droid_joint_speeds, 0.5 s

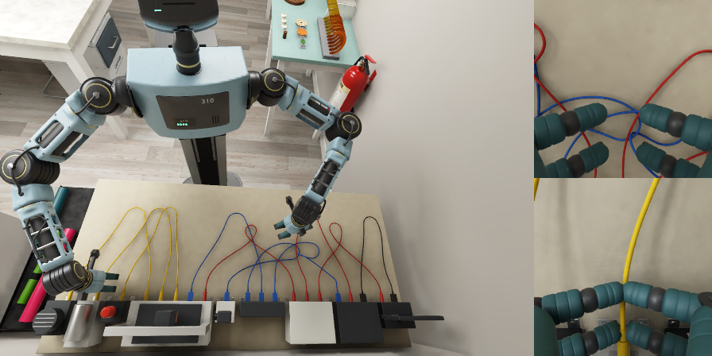R joints 50 57 -68 77 72 -74 -59, 491 -387 23, 0 -1 -100, 22 98 -1, 0, tips 19 -5 109, 19 6 109, -19 8 109, -19 -8 109. L joints 66 61 -81 105 75 -81 -39, 449 278 102, 0 0 -100, -13 99 0, 22, tips 19 19 109, 19 -19 109, -19 -19 109, -19 19 109. Torso joints 797. Base. Camera 643 25 984, -42 21 -88, 21 97 13

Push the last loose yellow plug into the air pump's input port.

[0.01, 0.18, 0.04, 0.28, 0.03, -0.09, 0.10, 0.82, 0.000, -0.043, 0.015, 0.000, 0.052, 0.023, 0.000, 0.049, 0.022, 0.000, -0.049, 0.023, 0.00, 0.03, 0.00, 0.04, 0.00, 0.00, 0.01, 0.80, 0.000, 0.000, 0.000, 0.000, 0.000, 0.000, 0.000, 0.000, 0.000, 0.000, 0.000, 0.000, 0.000, 0.001, 0.000, 0.002]
